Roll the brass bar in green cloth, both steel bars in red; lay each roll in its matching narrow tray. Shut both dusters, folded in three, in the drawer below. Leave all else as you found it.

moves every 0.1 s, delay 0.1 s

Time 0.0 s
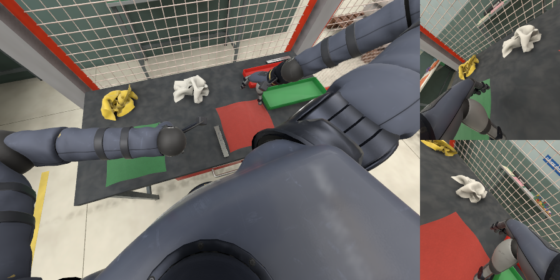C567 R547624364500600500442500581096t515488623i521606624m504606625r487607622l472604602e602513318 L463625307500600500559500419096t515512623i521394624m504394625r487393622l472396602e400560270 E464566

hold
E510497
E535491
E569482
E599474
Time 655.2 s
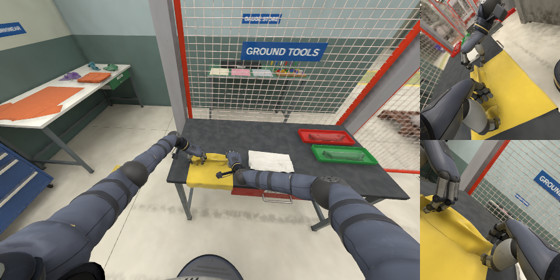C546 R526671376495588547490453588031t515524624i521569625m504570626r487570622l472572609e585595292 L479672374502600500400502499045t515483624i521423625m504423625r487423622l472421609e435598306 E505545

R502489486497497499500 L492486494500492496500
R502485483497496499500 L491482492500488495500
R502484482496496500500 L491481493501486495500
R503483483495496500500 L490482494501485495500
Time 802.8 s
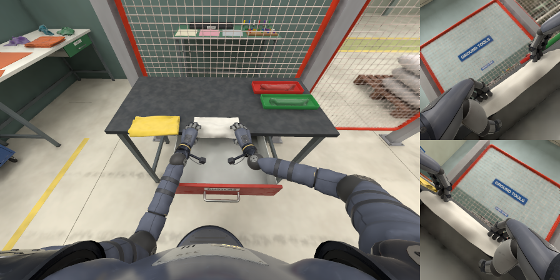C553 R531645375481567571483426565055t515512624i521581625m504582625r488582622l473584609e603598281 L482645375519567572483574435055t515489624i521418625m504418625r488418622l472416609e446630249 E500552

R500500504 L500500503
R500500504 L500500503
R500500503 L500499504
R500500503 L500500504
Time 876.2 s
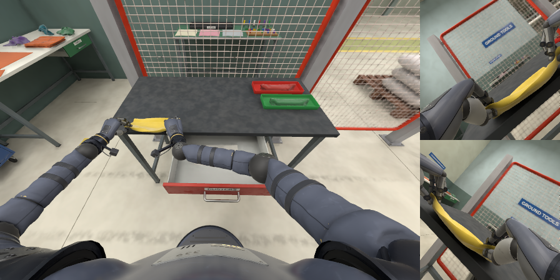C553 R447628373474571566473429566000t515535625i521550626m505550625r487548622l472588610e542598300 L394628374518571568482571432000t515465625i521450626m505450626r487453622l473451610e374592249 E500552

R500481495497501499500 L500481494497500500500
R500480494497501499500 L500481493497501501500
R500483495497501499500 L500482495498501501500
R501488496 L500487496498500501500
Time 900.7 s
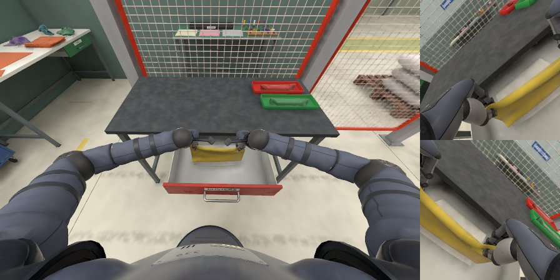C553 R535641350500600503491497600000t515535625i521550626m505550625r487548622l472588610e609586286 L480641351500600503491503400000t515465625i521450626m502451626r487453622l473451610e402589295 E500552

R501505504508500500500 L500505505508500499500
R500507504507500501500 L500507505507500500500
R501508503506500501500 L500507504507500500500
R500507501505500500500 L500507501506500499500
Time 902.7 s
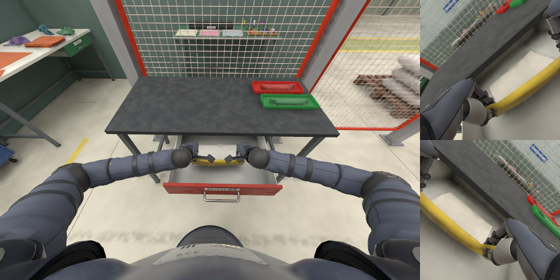C553 R535649338499600504491496600000t515535625i521550626m505550625r487548622l472588610e611590280 L480649338500600504491504400000t515465625i521450626m502451626r487453622l473451610e400595289 E500552

R500504493495500499500 L500504491495500500500
R500506492494500499500 L500505492494500501500
R500507492494500500500 L500507493494500501500e502498503
R500507493494500500500 L500507494494500501500
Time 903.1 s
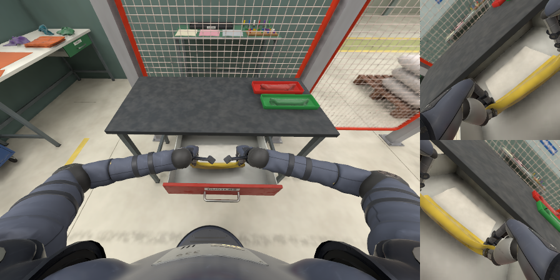C553 R535652334501600494491506599000t515535625i521550626m505550625r487548622l472588610e611590280 L480652334499600495491495401000t515465625i521450625m502451626r487453622l473451610e400595289 E500552

R500507495495500499500 L500507494495500500500
R500506496496500499500 L500506496496500500500
L499503498
hold
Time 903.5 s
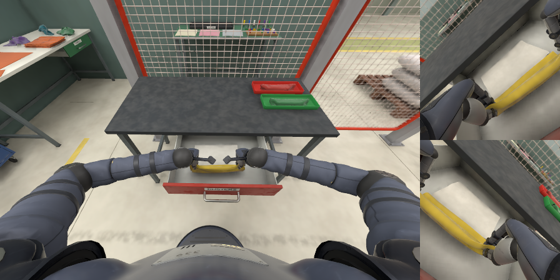C553 R535655331501599488492512599000t515535625i521550626m505550625r487548622l472588610e610591281 L480655331499599488491488401000t515465625i521450625m502451626r487453622l473451610e401596289 E500552

hold
hold
R500502498499500500500 L500502498499500500500
R500504496497500500500 L500504496497500500500
R500506494496500500500 L500506494496500501500
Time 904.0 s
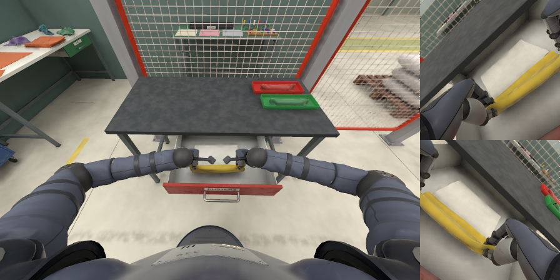C553 R535655331501599486492514599000t515535625i521550626m505550625r487548622l472588610e610591281 L480655331499599487491487401000t515466625i521450625m502451626r487453622l473451610e401596289 E500552

R500506494495500500500 L500506494495500501500
R500507493495500499500 L499507493495500501500
R500507494495500499500 L499507494495500500500
R500507494495500499500 L500507494495500500500
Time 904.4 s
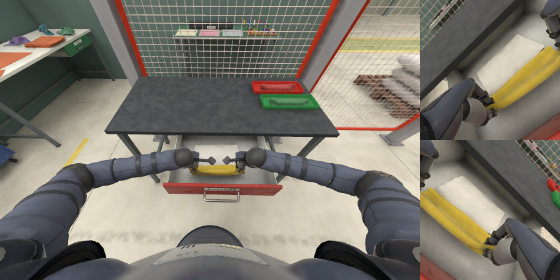C553 R534658327502598479492521597000t515535625i521550626m505550625r487548622l472588610e609592281 L480658328498598479491479403000t515466625i521450625m502451626r487453622l473451610e402597289 E500552

R501507493495500500500 L500507494495500501500
R501508493495500500500 L500507493495500501500
R500507494495500499500 L500507493495500501500
R500507494495500499500 L500508494495500500500
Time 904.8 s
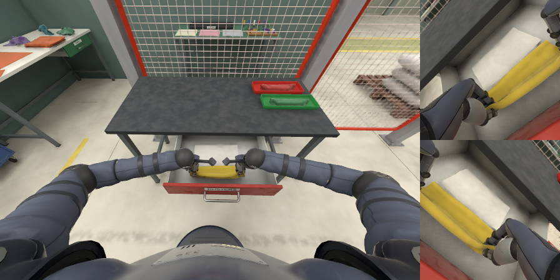C553 R535661325502596472492528596000t515535625i521550626m505550625r487548622l472588610e608592281 L480661325497596473492473404000t515466625i521450625m502451626r487453622l473451610e403597289 E500552

R500507494495500500500e498499503 L499508494495500500500
R500507494495500500500 L499507494495500501500
R500507495496500500500 L500506495496500501500
R500507495497500499500 L500506495497500500500
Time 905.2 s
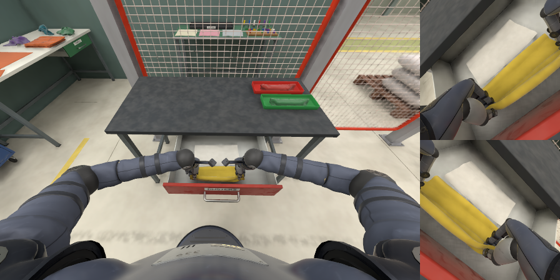C553 R535664322503594465492535593000t515535625i521550626m505550625r487548622l472588610e607592282 L480664322497594466492465407000t515466625i521450625m502451626r487453622l473451610e404598288 E500552

R500506495497500499500 L500506495497500500500
R500506495497500500500 L499507495496500500500
R501506496497500500500 L500506496497500500500
R501505496497499500500 L500504497498501501500
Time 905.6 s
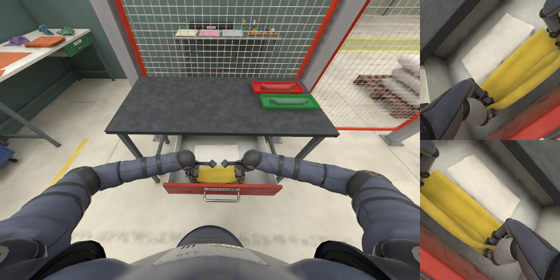C553 R535668319503591460493540591000t515535625i521550626m505550625r487548622l472588610e606594282 L480668319497592460492460409000t515466625i521450625m502451626r487453622l473451610e405600288 E500552

R500503497 L500503497498501501500
R500502499499500499500
L499501499
hold
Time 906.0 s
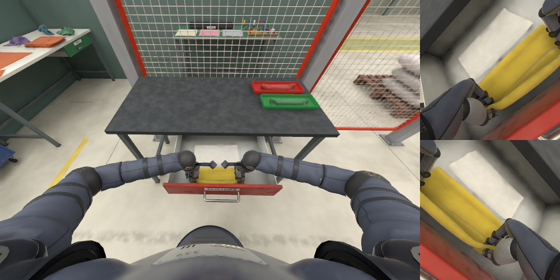C553 R535669318504590457492543590000t515535625i521550626m505550625r487548622l472588610e606594282 L480669318496591458492458410000t515466625i521450625m502451626r487453622l473451610e405600288 E500552

hold
R500499500i497480490 L500500501t505462482i497521490
Rt503526488i499490495m499498497r500504500l500499500 L500499501t503474489i499511495m502504496r500493501l498494501
R500499501501500500500t501503497i500510501m499511500r499518502l501493500 L500498501t501497498i500489501m502487500r499484501l497482501
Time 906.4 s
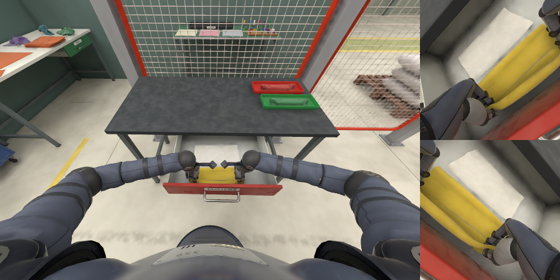C553 R534669318504590457492543590000t515536625i522551626m505551625r487549622l472588610e606594282 L480669318496591458492458410000t515466625i522451625m502451626r487452622l472450610e405600288 E500552

R500498502t500486499i500520500m499524501r498526501l500491500 L500498501501500500500t500513499i500476501m501476501r499476500l499476500
R500498501501500501500t500481500i499520500m500521500r499520499l501490499 L500498501t500517499i499476499m501481499r500483500l501479499
R500498501t499480501i499517499m500515500l500496499 L500498501t500518500i499482499m501486499r501491499
R500498501501500500500t500491500i499508499m500505499r501504499 L500498502501500499500t500508500i499493499m501493499r501493500l501495499e498496502
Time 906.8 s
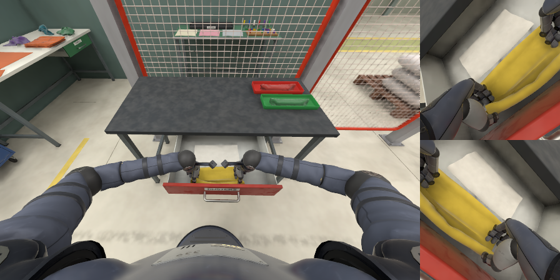C553 R535668319503591459492542591032t515524624i522570626m504572625r486572622l472577610e606594282 L480668319496591459492459409032t515477624i521429626m503430626r487431622l471426610e405600288 E500552

R500497502t500498500m500501500r501503500 L500498502t500502500i500499500m501496500
R500497502501500500500r501502500 L500497502501500500500r500496500
R500497502502500500500 L500497501502500500500
R500497501 L501497501
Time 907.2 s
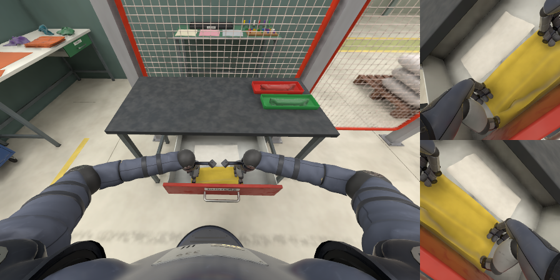C553 R535667320503592461492540592041t515519624i521575625m504575625r487575622l472577609e606594282 L480667320496592461491461408041t515481624i521425625m504425625r487425622l472424609e404599289 E500552

R500497501501500500500 L500497501501500500500
R500496502501500500500 L500496503502500500500
R500495503502500500500 L500495503
R500494503502500500500 L500494503502500500500
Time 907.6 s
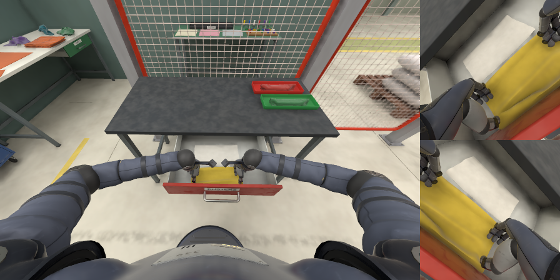C553 R535665321503593463492538592040t515519624i521575625m504575625r487575622l472577609e607593282 L480665321496593463491463408041t515481624i521425625m504425625r487425622l472424609e404598289 E500552

R500492503502500500500 L500492503502500500500
R500491504503500501500 L500491503502500500500
R500490504503500501500 L499490504503500499500
R500490504502500500500 L499489504503500499500
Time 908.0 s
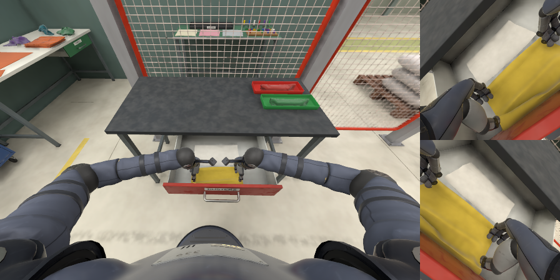C553 R535661323502594466492534594040t515519624i521575625m504575625r487575622l472577609e608592282 L480661323497594467491467406041t515481624i521426625m504425625r487425622l472424609e403597289 E500552

R500489504503500500500 L500489504503500500500
R500488504503500500500 L501489505503500500500
R500488504503500500500 L500488505503500500500
R500490504 L500489503502500500500
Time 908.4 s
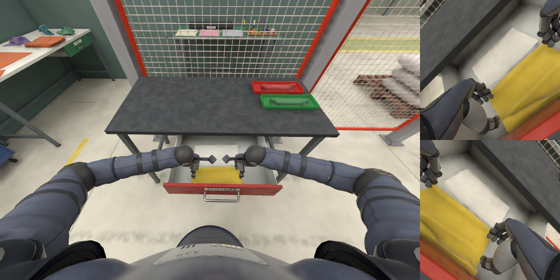C553 R535656325502596471492530595040t515519624i521575625m504575625r487575622l472577609e609590282 L480656325497596471491471405041t515481624i521426625m504425625r487425622l472424609e402595290 E500552

R500492503502500500500 L500492502501500500500
L500496502501500500500
hold
hold
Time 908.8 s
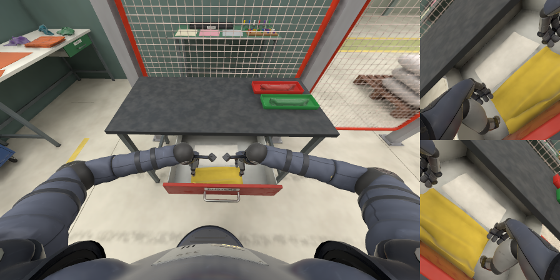C553 R535654326502596472492528596040t515519624i521575625m504575625r487575622l472577609e609590282 L480654326497596473491473404041t515481624i521426625m504425625r487425622l472424609e402595290 E500552

R501501499500496500500 L500502498501504500500
R501503499501491501500 L499503496501509499500
R501504499502488501500e506494498 L498504494502513499500
R501506498502486501500 L498505493503515499500
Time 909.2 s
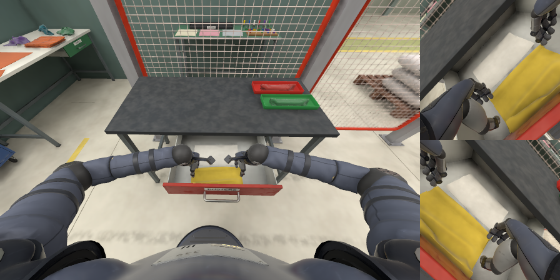C553 R535656325505596474481526594040t515519624i521575625m504575625r487575622l472577609e611588282 L480655324495597475479474406041t515481624i521426625m504425625r487425622l472424609e399594289 E500552

R502507498503485501500 L498507494502516499500
R502507499503485501500 L497508494502516499500e491493498
R502508499503486501500 L498508495503516499500
R502509499503486501500 L497509495503516499500
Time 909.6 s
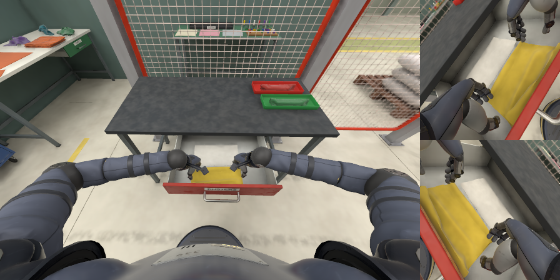C553 R536659325509598480459522589040t515519624i521575625m504575625r487575622l472577609e613587280 L478659322490598481456479413041t515481624i521426625m504425625r487425622l472424609e395592288 E500552

R503511499502486501500 L497511495502516498500
R503513499502486502500 L496513495502516498500
R503514499503487502500 L496515496502516498500
R503514499503487502500 L496515497502515498500
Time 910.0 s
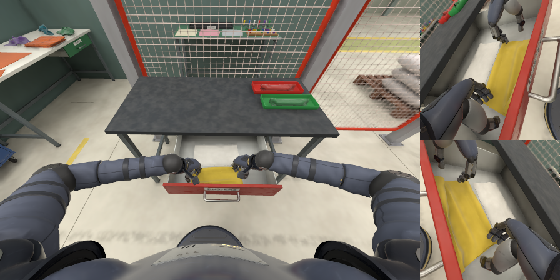C553 R537664325510598485442518580040t515519624i521575625m504575625r487575622l472577609e615586279 L477664320489598486437482424041t515481624i521426625m504425625r487425622l472424609e393591286 E500552

R503513499502489502500 L497513497502513498500
R501511500502492502500 L499510498502510498500
R500510499501495501500 L500509499501506499500
R500508499 L500508500
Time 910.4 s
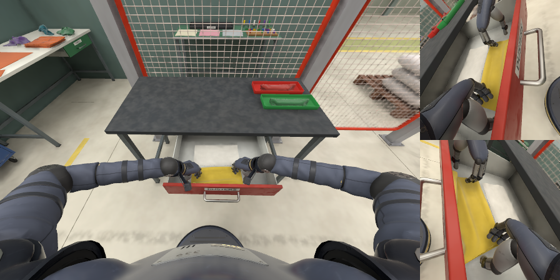C553 R538669325510599490431514571040t515519624i521575625m504575625r487575622l472577609e615586277 L476669320489599491424486436041t515481624i521426625m504425625r487425622l472424609e391590285 E500552

R500505500 L500506500
R500503500 L500503500
L500501500
R500500501 L500500501
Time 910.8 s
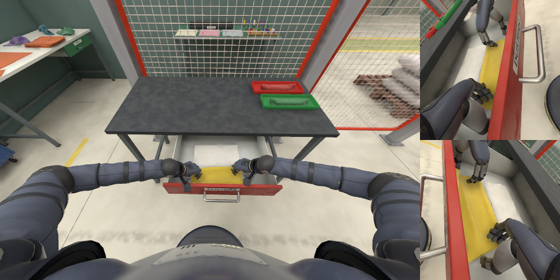C553 R538672325510599490430514570040t515519624i521575625m504575625r487575622l472577609e615587277 L476671320489599491424486437041t515481624i521426625m504425625r487425622l472424609e392591284 E500552

R500500502 L500500503
R500500502 L500500504
R500500502 L500500504
R500500503 L500500504
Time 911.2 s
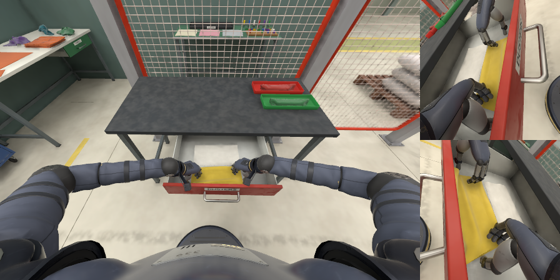C553 R538672325510599490430514570040t515519624i521575625m504574625r487575622l472577609e614587278 L476672321489599491424486437041t515481624i521426625m504425625r487425622l472424609e392591285 E500552

R500500503 L500500505
R500500503 L500500506
R500500504 L500500507
R500500504 L500500507
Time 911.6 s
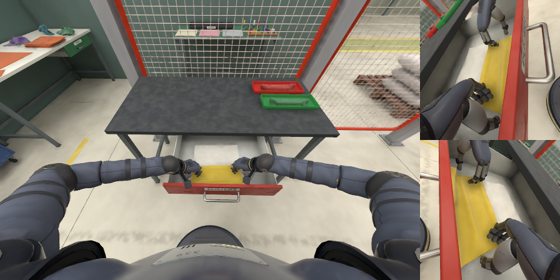C553 R538672327510599490430514570040t515519624i521575625m504574625r487575622l472577609e614587279 L476672324489599491424486437041t515481624i521426625m504425625r487425622l472424609e393591286 E500552

R500500503 L500500506
R500500502 L500500505
hold
R500500501
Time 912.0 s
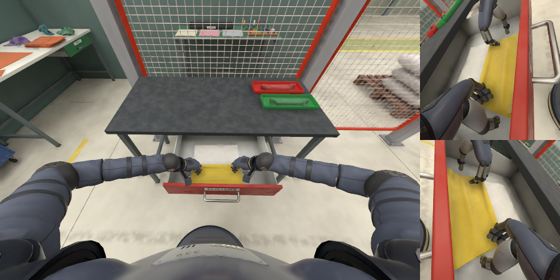C553 R538672328510599490430514570040t515519624i521575625m504574625r487575622l472577609e613587279 L476672326489599491424486437041t515481624i521426625m504425625r487425622l472424609e394590287 E500552

hold
hold
R500498500 L500498500
R500495500500501500500 L500495500500499500500
R500492500500502500500e502495502 L500492500500498500500
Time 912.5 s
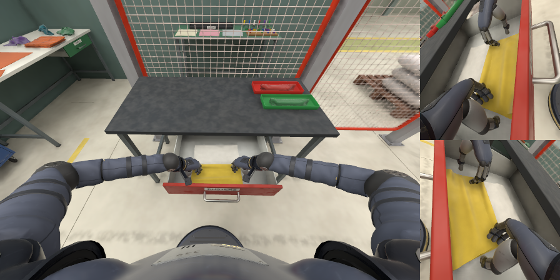C553 R538671328510599490431514571040t515519624i521575625m504574625r487575622l472577609e614587279 L476671326489599491424486436041t515481624i521426625m504425625r487425622l472424609e393590287 E500552

R500491500500503499500 L499491500500496500500
R501489500499507499500 L499489501499492500500e498497500
R501488500498511499500 L500488502498487501500e500499501
R501487501498512499500 L500487503499485502500e502501501
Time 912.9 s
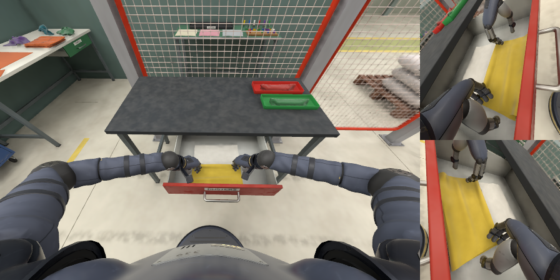C553 R538666328510599487439516577040t515519624i521575625m504574625r487575622l472577609e615585279 L476666326490599489433485427041t515481624i521426625m504425625r487425622l472424609e393589287 E500552

R501486501498512499500 L501486502499485501500
R501484502499512499500 L501484504498485501500
R501483502499513499500 L500483505498486501500
R501481503498513499500 L501481506498486501500
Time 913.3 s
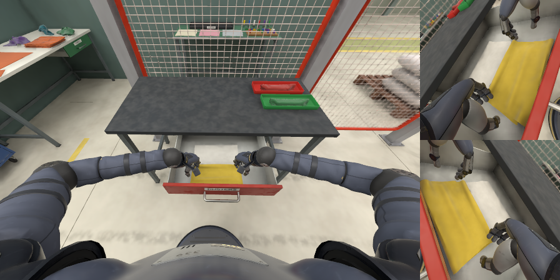C553 R539660329508598484452518586040t515519624i521575625m504574625r487575622l472577609e615585279 L476660328491598484449482416041t515481624i521426625m504425625r487425622l472424609e394590287 E500552

R501481503498512499500 L501481506498486501500
R501484503499510499500 L501483505499488501500
R501487501499507499500 L500487504499491501500
R500492501 L500493502499495501500
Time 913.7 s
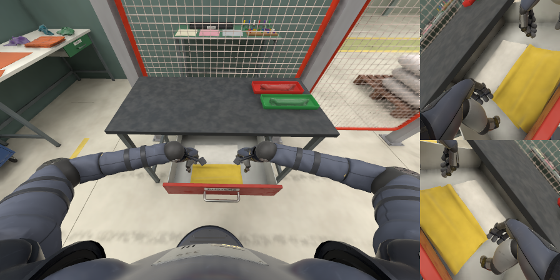C553 R539652330506598480469521593040t515519624i521575625m504574625r487575622l472577609e615584280 L477652330494598481468480407041t515481624i521426625m504425625r487425622l472424609e395589290 E500552

hold
hold
hold
R503495497503501501500t500504500i500496500m500495500r500495500l500496500 L497492500502500499500
R506489495508502502500 L494484500505500499500
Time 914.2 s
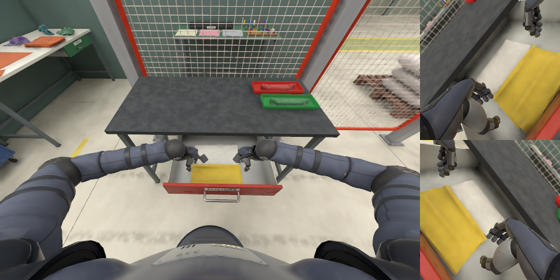C553 R539651330507598480470521593040t515519624i521575625m504574625r487575622l472577609e615584280 L477651330493598480470479407041t515481624i521426625m504425625r487425622l472424609e396589290 E500552

R508485491511503503500t500504500i500496500m500495500r500495500l500496500 L490479498506500498500
R509484488512503504500t500503500i500496500m500495500r500494500l500495500 L486477498507500498500
R509486486513503504500t500503500i500496500m500495500r500495500l500495500 L483477499507500498500
R508491484513503503500i500496500m500495500r500494500l500495500 L481479499507500497500e478484486
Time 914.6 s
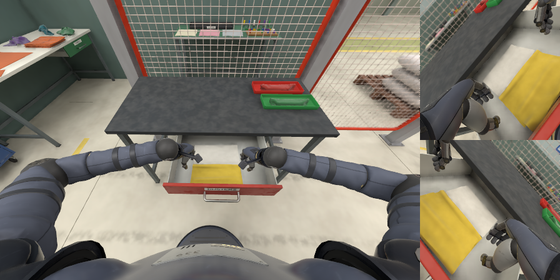C553 R543644327501600498473503596030t515524624i521569625m504568625r487567622l472571609e623581270 L471641330496599490469490405041t515481624i521426625m504425625r487425622l472424609e387584285 E500552

R508496481513503503500t500503500i500496500m500495500r500494500l500495500 L478482499507500497500
R508499478513503503500t500503500i500496500m500495500r500494500l500494500 L476483498507500498500
R509500473513503503500t500503500i500496500m500495500r500494500l500494500 L472485498507500498500
R509501468513503503500t500504500i500496500m500495500r500494500l501494500e510495472 L467486498507500498500
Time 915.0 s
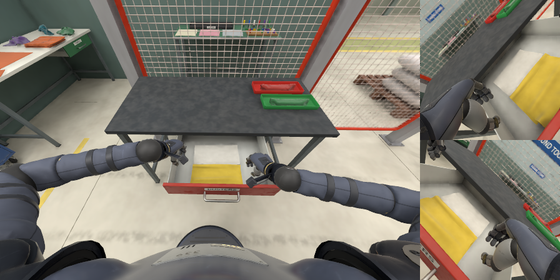C553 R546642318496598518478482596021t516527624i521564625m504561625r487560622l472564609e628580256 L462633330500600501469501405041t515481624i521426625m504425625r487425622l472424609e376577275 E500552

R508501467512503502500i500496500m500495500r500494500l501494500 L465487497507500498500
R507501468512503502500t499504500i500496500m500495500r500494500l500494500 L465488498507500497500
R506502473512503502500t499504500i500496500m500495500r500495500l500494500 L467490498507500497500
R505502478511503502500t500504500i500496500m500495500l500495500 L470492498507500498500
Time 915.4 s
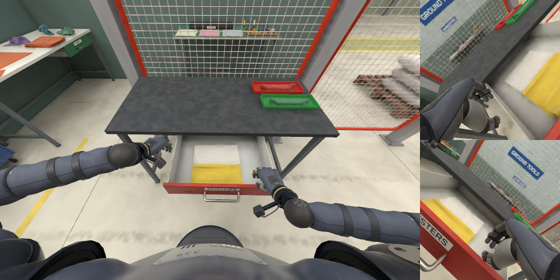C553 R549642306494594534483465592013t515530624i521560625m504556625r487554622l473558610e631579248 L448628330504599511469512406041t515481624i521426625m504425625r487425622l472424609e368570263 E500552

R504504482507502501500t500504500i500496500m500496500 L472493498506500498500
R503506486504502501500t500504500i500495500m500497500 L474493499504500498500
R502508488504502500500t500504500i500495500 L475494499504500499500
R502510489504502500500t500505500i500495500 L476494498504500499500
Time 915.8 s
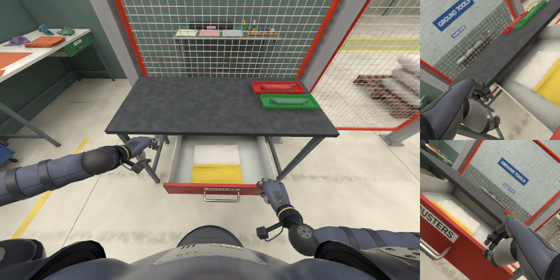C553 R551644298493588546488453588002t515536624i521555625m504551625r487551622l472553610e631581242 L434624329507598521470522407041t515481624i521426625m504425625r487425622l472424609e362559248 E500552

R502512491503502500500t500505500 L477495498504500499500
R502513493503502500500t500505500 L478496498504500499500
R501514495503501501500t500502500 L480496498504500498500
R500514497504501501500t501509497i500494498m500498499 L481497498504500498500
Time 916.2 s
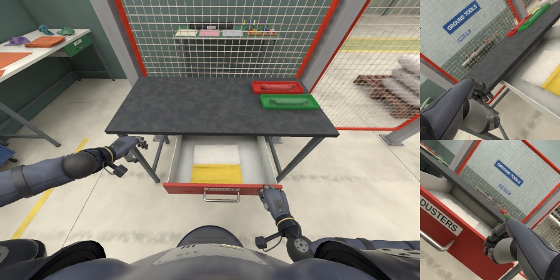C553 R552649294495586551491449585000t515540625i521552626m504550625r487551622l472553610e629585240 L424621328509596527470529409041t515481624i521426625m504425625r487425622l472424609e360551239 E500552

R500516500504501500500t502520491i499488495m501495497 L481498498504500499500
R500518501504501500500t503523489i499486494m501494496 L482498498503500499500
R500521503505501500500t502513494i499491496m500497498e491515503 L484498498503500499500
R500522505505501500500t501502499i499496499m500499500 L486498498503500499500
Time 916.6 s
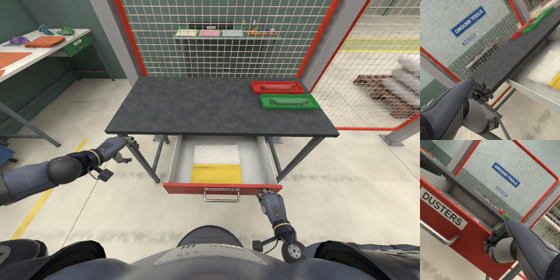C553 R552656294495583556492444582000t515544623i522551626m504549624r487551622l472553610e627590240 L417621328510594532470534411041t515481624i521426625m504425625r487425622l472424609e360547235 E500552

R500519506504501500500t500499500i498499499m500500501 L488499498502500499500
R500515504 L491499499502500499500
R500508502501500500500t500501500 L496499499
L499500500
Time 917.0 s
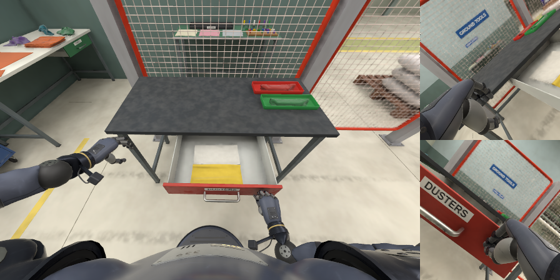C553 R552665296495579561493439579000t514541624i522549625m504549625r487551622l472553610e623596241 L412620327512593536471538412041t515481624i521426625m504425625r487425622l472424609e360545231 E500552

hold
hold
Rt501503499i500501500
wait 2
R500501502
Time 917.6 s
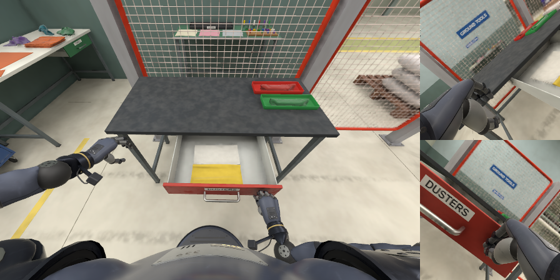C553 R552665296495579561493439579000t514540624i521549625m504549625r487551622l472553610e623596241 L412620327512593536471538412041t515481624i521426625m504425625r487425622l472424609e360545231 E500552

R500502503501500501500
R500503505502500501500
R500504507502500500500
R500503510502500500500t500503498m500501500
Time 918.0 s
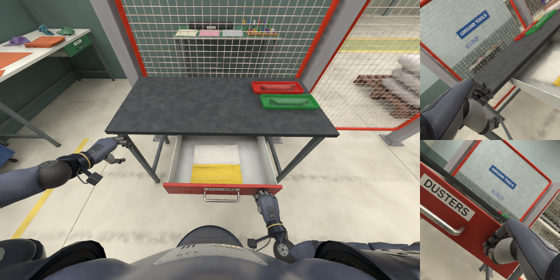C553 R552666298495578563493437577000t514539624i521548625m504547625r487551622l472553610e622598241 L412620327512593536471538412041t515481624i521426625m504425625r487425622l472424609e360545231 E500552

R501502514503500500500
R501502518503500500500i500502500
R500502521503500500500
R500502525503500500500
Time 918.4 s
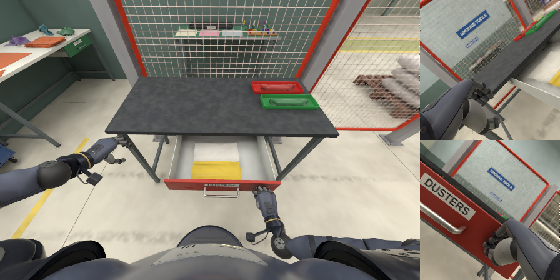C553 R552667304495575566493434575000t514539623i521548625m504547624r487550622l472553610e621599242 L412620327512593536471538412041t515481624i521426625m504425625r487425622l472424609e360545231 E500552

R501502528504500501500 L500500500
R501502530504500501500e494505514
R500502532503500500500
R500501533503500500500
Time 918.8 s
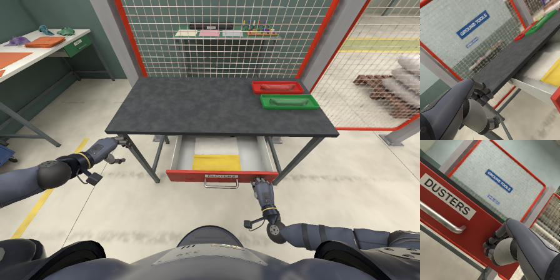C553 R552667316494571570494430571000t514539623i521548625m504547624r487550622l472553610e618601247 L412620327512593536471538412041t515481624i521426625m504425625r487425622l472424609e360545231 E500552

R500501532503500500500i501502500
R500501530503500500500
R501500529503500500500
R500500529503500500500
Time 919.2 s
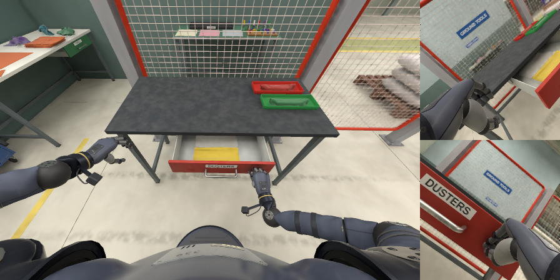C553 R552667331494567574494426567000t514539623i522548625m504547624r487551622l472553610e614604253 L412620327512593536471538412041t515481624i521426625m504425625r487425622l472424609e360545231 E500552

R500500530503500500500
R500500531502500501500e491503516
R500500531502500500500e491502517
R500500531502500500500
